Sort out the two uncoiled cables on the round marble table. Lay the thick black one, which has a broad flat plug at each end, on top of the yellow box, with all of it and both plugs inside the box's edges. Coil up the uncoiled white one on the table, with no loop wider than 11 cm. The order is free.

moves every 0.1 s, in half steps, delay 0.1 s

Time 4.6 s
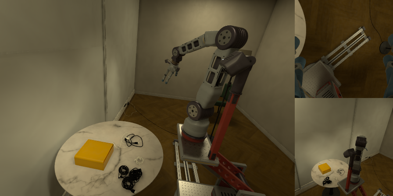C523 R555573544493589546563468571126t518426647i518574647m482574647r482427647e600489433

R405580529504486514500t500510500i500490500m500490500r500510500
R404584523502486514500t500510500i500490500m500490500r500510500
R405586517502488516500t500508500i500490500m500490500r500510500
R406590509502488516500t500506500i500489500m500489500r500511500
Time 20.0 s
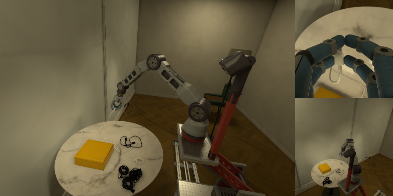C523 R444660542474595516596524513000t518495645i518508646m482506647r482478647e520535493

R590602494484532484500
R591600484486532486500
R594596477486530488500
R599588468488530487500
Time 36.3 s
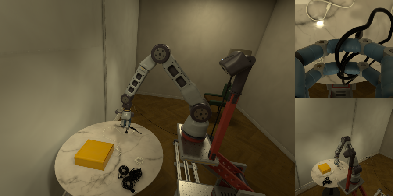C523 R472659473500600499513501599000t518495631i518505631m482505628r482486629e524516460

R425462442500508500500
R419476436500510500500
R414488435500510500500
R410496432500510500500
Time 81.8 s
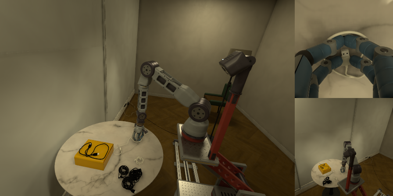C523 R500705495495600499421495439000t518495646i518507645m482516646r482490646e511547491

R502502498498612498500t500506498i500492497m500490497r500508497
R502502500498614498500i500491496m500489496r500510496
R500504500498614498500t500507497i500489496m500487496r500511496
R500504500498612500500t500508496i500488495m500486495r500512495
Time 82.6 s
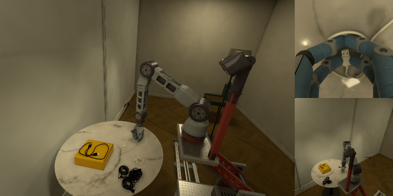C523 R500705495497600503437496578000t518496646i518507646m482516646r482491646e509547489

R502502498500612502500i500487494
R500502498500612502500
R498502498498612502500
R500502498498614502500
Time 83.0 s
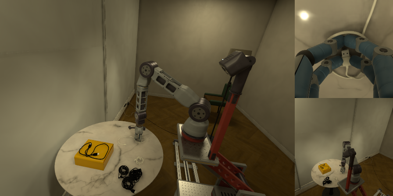C523 R500705495498600505500495600000t518496646i518507646m482516646r482491646e509547488

R498502500501614504500
R496502501501614504500
R496502499501614504500
R496502499501614504500
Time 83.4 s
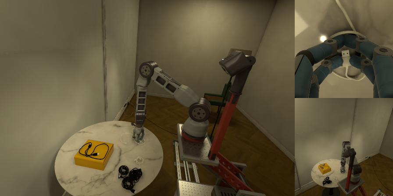C523 R500705495501600505578496563000t518496646i518507646m482516646r482491646e508547487

R496502501503612504500
R496502501503614504500
R494502501503614504500
R494502501503614506500
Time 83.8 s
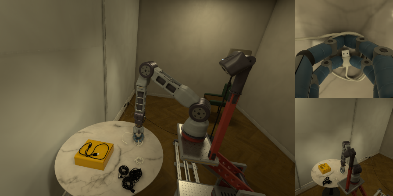C523 R500705495502600506600498500000t518496646i518507646m482516646r482491646e508547487

R494502501503614506500
R494502503503616506500
R494502503503608504500
R496502503500572502500
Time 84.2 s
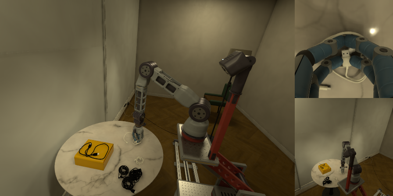C523 R500705495504600505563502422000t518496646i518507646m482516645r482491646e508547487

R498502500500530502500
hold
hold
hold
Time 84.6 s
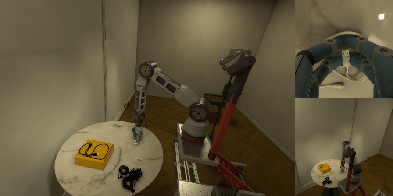C523 R500705495504600504545502411000t518496646i518507646m482516645r482491646e508547487

R496502503502544502500
R496502503502590502500
R498504502503614504500
R498504502503616504500
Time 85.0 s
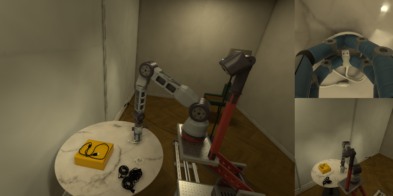C523 R500705495504600504508504400000t518496646i518507646m482516645r482491646e508547487

R498504502502616502500
R498504500502616502500
R498504500502616502500
R498504502503616504500m500485495
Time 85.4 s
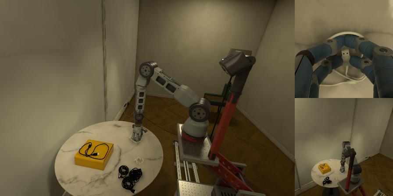C523 R500705495505600502442505419000t518495646i518506646m482516645r482491646e508547488

R498504502502618502500t500504498i500494497m500491498r500507498
R500506502500610502500
R498506500500572502500t500505498
Ri500493498r500508497
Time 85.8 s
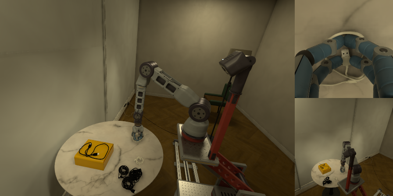C523 R500705495505600500401505484000t518495646i518506645m482516646r482490646e509548489

R498506500500508500500i500494498
Ri500493497
hold
hold
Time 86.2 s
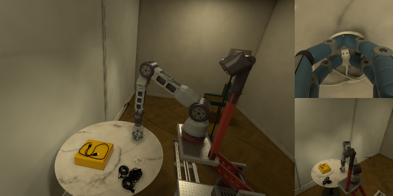C523 R500705495505600500400505498000t518494646i518506646m482516646r482490646e509547489

Rt500504498i500496498m500492498r500506497
Rt500498499i500502499m500496499r500501498
Rt500491500i500509501m500500501r500495500
Rt500488501i500511502m500501501r500493501
R502504500500500500500t500488502i500512503m500502501r500494501
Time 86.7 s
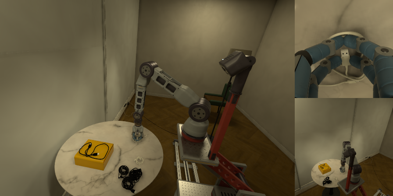C523 R500705495505600500400505498000t518492645i518508644m482516646r482487646e509548489

Rt501488502i500513502
Rt501488503i500514503
R500504500t501488503i500515503m500502501
Ri500514504
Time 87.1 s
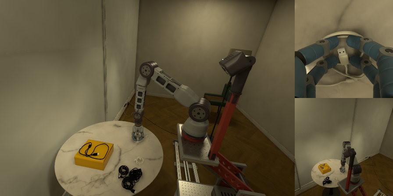C523 R500705495504600500400504498012t519484645i518512644m482517646r482482647e509548489

Rt500491503i500514504
Rt500491503i500515504
Ri500516504m500503501
Rt499490503
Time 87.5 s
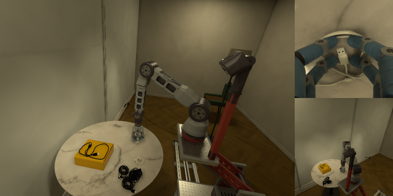C523 R500705495504600500400504498013t519484645i518513645m482517646r482482647e509548489

R500500500i500517505
R500482500500500502500i500518505
R500458500503500504500t500490503
R500432500503500506500t500496501i500511502m500499499
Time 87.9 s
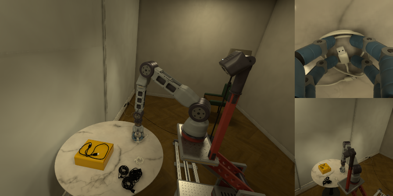C523 R500704495504600500400504498028t518478648i518521648m482519647r482482647e510546489

R502422500503500506500t500506498i500491497m500494498r500506498
R502446500503500504500t500513496i500480494m500488496r500511496
Rt500516494i500474491m500484494r500516493
R500500500t500511496i500482494r500512495
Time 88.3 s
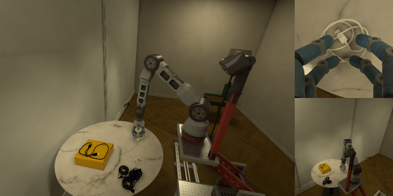C523 R500691495500600502400500498025t518481647i518521647m482514645r482487645e516534485

Rt500496502i500505502m500509503r500491503
Rm500511504
hold
hold
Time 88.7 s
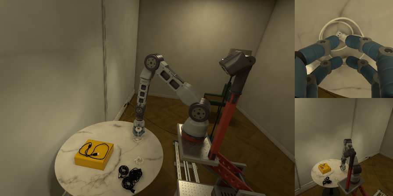C523 R500691495501600502400501498012t518485646i518513645m482513645r482487645e516534485

hold
hold
hold
hold
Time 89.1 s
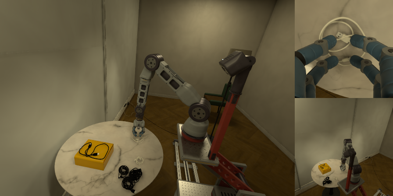C523 R500691495501600502400501498019t518482647i518517646m482517646r482483646e516534485

hold
hold
hold
Rm500501500r500499500
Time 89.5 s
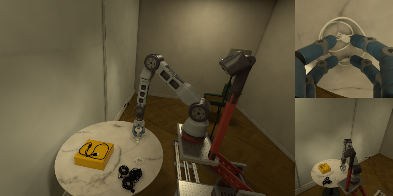C523 R500691495501600502400501498019t518482647i518517646m482517646r482483646e516534485

Rt500491503i500510503m500510503r500490503
Rt500476505i500524505m500528505r500473505
Rt500455502i500543503m500540503r500455503
Rt500456498i500542499m500541499r500455498
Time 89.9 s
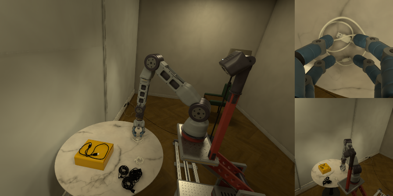C523 R500691495501600502400501498038t518473650i518526649m482527650r482473649e516534485

Rt500470495i500531496m500529496r500468495
Rt500486496i500519495m500520495r500484495
Rt500494498i500510497m500510497
Rr500497499
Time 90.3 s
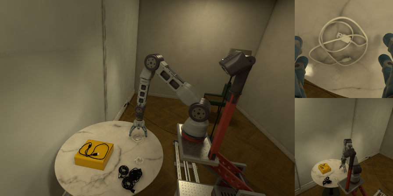C523 R500691495501600502400501498126t518428647i518571647m482571648r482428647e516534485

Rt500497500
Rt500499500
R500498500500498500500t500507500i500496500m500497500r500505500
R500496500500496500500t500512500i500493500m500493500r500508500
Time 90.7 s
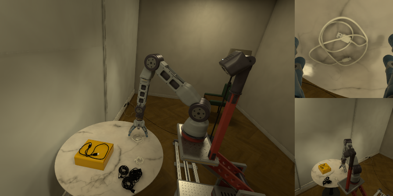C523 R500691495501600502400501498126t518424647i518574646m482574647r482426646e516534485

R500494500500492498500t500511500i500490500m500490500r500511500
R500496500499488496500t500509500i500490500m500490500r500510500
R502496502499482494500t500507500i500489500m500490500r500511500
R502498502499476492500t500506500i500489500m500490500r500511500
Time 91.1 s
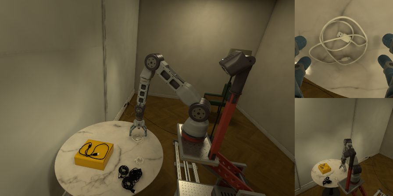C523 R500690495502600502400502493109t518438647i518563647m482563647r482437647e516533485

R502500502499472490500t500505500i500489500m500489500r500511500
R502502502499468490500t500505500i500489500m500489500r500511500
R505500503496464488500t500506499i500489497m500489499r500511496
R505500505496462488500t500507499i500488493m500489494r500512492
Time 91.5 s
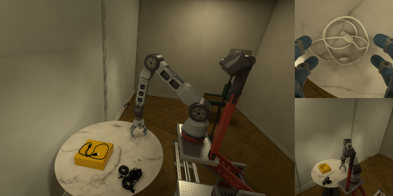C523 R501690496508600502405509471086t518446647i518549647m482549647r482452647e516534484

R503502506496460486500t500508500i500489489m500489490r500511488
R503504506496456486500t500508497i500490487m500490487r500510488
R505504505496454484500t500509493i500490490m500490488r500510491
R505504507494454485500t500509490i500490494m500490493r500510495
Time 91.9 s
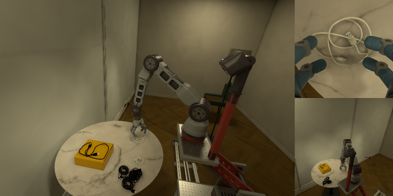C523 R502690497517599503419515444061t518457645i518533634m482534635r482467633e514536484

R505504509494452483500t500509488i500489498m500490497r500510498
R506504511494452483500t500509491i500490500m500490500r500510500
R506502511491452481500t500509494i500495500m500495500r500505500
R504502512491452481500t500508498i500495500m500495500r500505500
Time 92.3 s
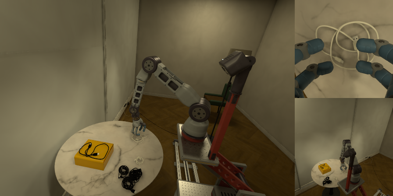C523 R503691498526596505440520422039t518467633i518523631m482524631r482477630e512538484

R504504512491452481500t500506499m500496500
R504504512491454481500t500505500r500502500
R504502514489456481500t500507500
R504502514489456481500
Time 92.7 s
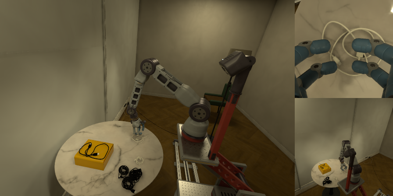C523 R504691501536593509472520406026t518476631i518518631m482519631r482482630e510542483

R504502514489458481500t500501499i500498499m500498499r500502499
R502502512490462483500t500501498i500495498m500495497r500505498
R502502512490466483500t500499500i500500501m500500499r500501500
R502502512490468483500t500502501i500502501m500502501r500498501
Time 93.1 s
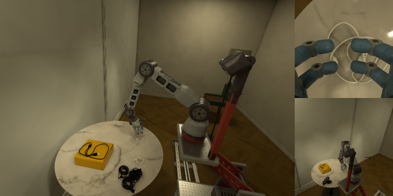C523 R505691504545588514506512401019t518480629i518515629m482515629r482485629e507546483

R502502512490470485500
R501504510492474487500
R501504508494478489500
R499506506495482491500
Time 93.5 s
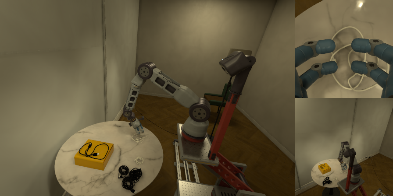C523 R506692506551585517524505403020t518482631i518518631m482518631r482482631e506549483

R499504504495488493500
R501506504497492494500
R502504502
R500504500500498500500
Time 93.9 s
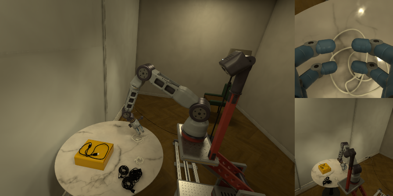C523 R506693508554582519534500406020t518482631i518518631m482518631r482482631e504551483

hold
R500500500
hold
R500504500
R500524498
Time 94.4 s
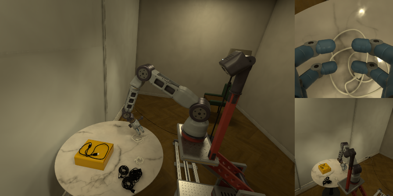C523 R506693508553582520535500406020t518482631i518518631m482518631r482482631e504552482

R498544498
R498552498
R498546500
R495534507
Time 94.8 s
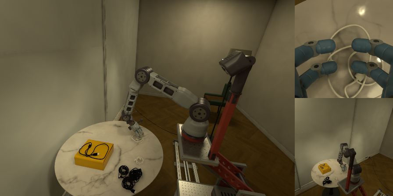C523 R506701507554582520534500406020t518482631i518518631m482518631r482482631e501560483

R492520517
R491510523
R489506526
R493512521
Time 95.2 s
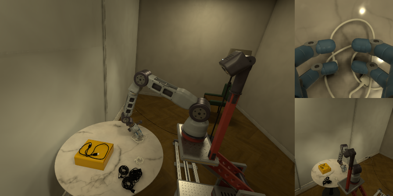C523 R504705510553582520534500406020t518482631i518518631m482518631r482483630e501563485

R496516515
Rm500499500r500496504
R500510502r500498502
hold
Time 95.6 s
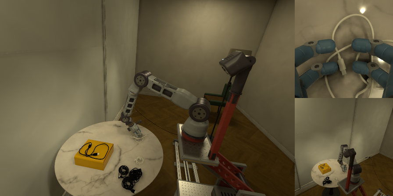C523 R503706513553582519535499406020t518482631i518518631m482519630r482483630e501565487

hold
R500508500m500498501
hold
Rm500497502
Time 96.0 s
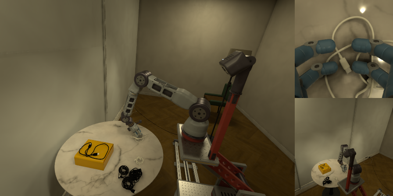C523 R503706513553583519535499406020t518482631i518518631m482519630r482483630e501565487

Rr500498502
hold
hold
hold
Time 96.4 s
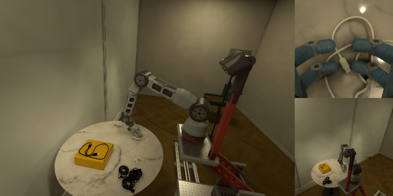C523 R503706513553583519535499406020t518482631i518518631m482519630r482482630e501565487

hold
R501508504502484498500m500497502r500498502
R503508508502470498500
R507508507502460500500
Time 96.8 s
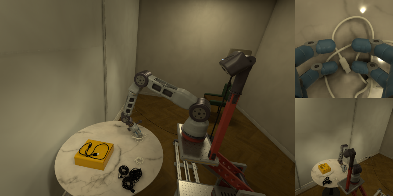C523 R503706513552583521538499407020t518482631i518518631m482518630r482483631e501564487

R507508507502462500500r500497501
R507508505502476498500
R505508503502490498500m500502503
Rm500504503
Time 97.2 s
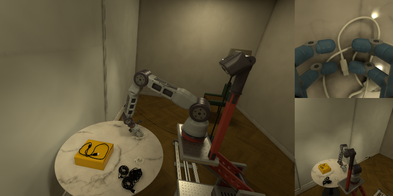C523 R503706514546583532559499419020t518482631i518518631m482514629r482482630e500562484

Rr500497502
Rm500505503
Rt500502500i500498500m500501503r500499502
Rt500505500i500495500m500497502r500504501
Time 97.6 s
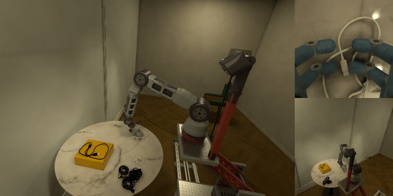C523 R503706515545583533559500419020t518482631i518518631m482514629r482482630e500562484

Rt500505500i500495500
Rt500505500i500495500m500501502r500505501
Rt500504500i500495500m500502501r500505500
Rt500503500i500495500r500505500
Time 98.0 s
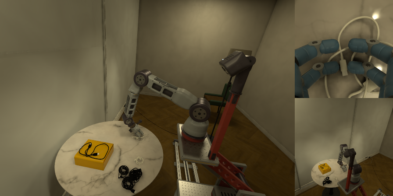C523 R504706515545583533559500419010t518487631i518513631m482513629r482485630e500562484

Rt500503500i500495500r500505501
Rt500504500i500495500m500502502r500502501
R504506499t500504500i500495500r500499501
Rt500504500i500495500m500502502
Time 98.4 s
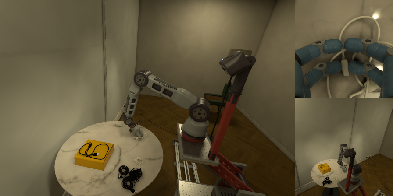C523 R503706515545583533559500419000t518491631i518508631m482514629r482489630e500562484

Rt500504499i500494499
Rt500505499i500494499
Rt500505499
Rt500506499
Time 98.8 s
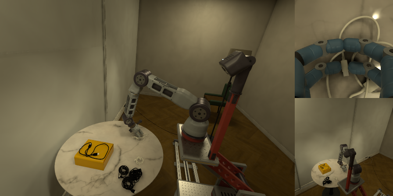C523 R504706515545583533559500419000t518494632i518506633m482513628r482488630e500562484

Rt500502497i500495496m500500501r500502499
Rt500505495i500490494m500497500r500505498
R500500498502494498500t500507494i500488492m500494499r500508497
R493484491502484498500
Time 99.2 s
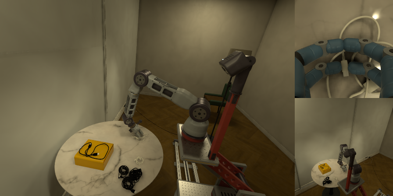C523 R504706515545582534560500420000t518494632i518505632m482513628r482489630e500562484

R484474484502464500500
R473474477500440500500
R470484474500422500500
R472488474502418500500
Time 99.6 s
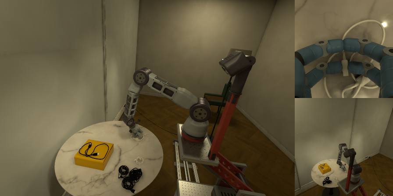C523 R499702512534582546581500441000t518494632i518505632m482512629r482490630e500558478

R480490474502422500500
R483490476500422500500
R485494478500422502500
R487496478500422502500
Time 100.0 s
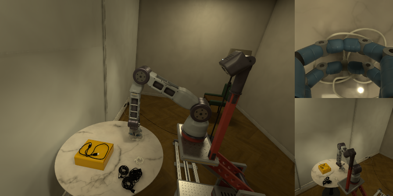C523 R494700507504582557600499493000t518494632i518505632m482512629r482490630e499553470

R489496475500422502500
R493496475500422500500t501505497i500491495m500497499r500504498
R497498476500422500500t500503498i500494497m500499500r500502499
R499498478500422502500
